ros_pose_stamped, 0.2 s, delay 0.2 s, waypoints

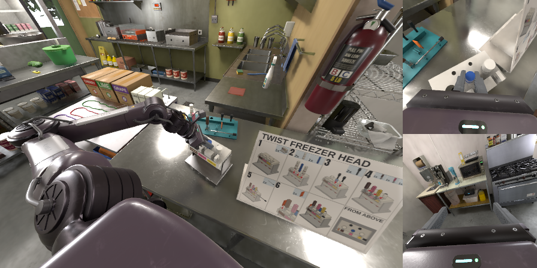R 109 -656 452, 49 -83 -26, -87 -43 -24, 110. L 448 287 161, 54 -40 -74, -59 -81 1, 19. Base. Head 40 44. Camera 113 53 613, 55 47 -69, 65 -76 0
right_pose: {position: {x: 0.1086, y: -0.6563, z: 0.4519}, orientation: {x: 0.634, y: -0.477, z: 0.561, w: 0.235}}
right_gripper: {position: 0.1100}
left_pose: {position: {x: 0.4482, y: 0.2872, z: 0.1609}, orientation: {x: 0.888, y: -0.286, z: 0.343, w: 0.115}}
left_gripper: {position: 0.0195}
base: {forward: 0.0000, left: 0.0000, turn_left: 0.000}
head: {pan: 0.702, tilt: 0.765}

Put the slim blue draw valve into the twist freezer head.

right_pose: {position: {x: 0.1076, y: -0.6568, z: 0.4515}, orientation: {x: 0.634, y: -0.477, z: 0.561, w: 0.235}}
left_pose: {position: {x: 0.4462, y: 0.2870, z: 0.1466}, orientation: {x: 0.890, y: -0.285, z: 0.338, w: 0.114}}
left_gripper: {position: 0.0000}
base: {forward: 0.0003, left: 0.0000, turn_left: -0.001}
head: {pan: 0.700, tilt: 0.765}
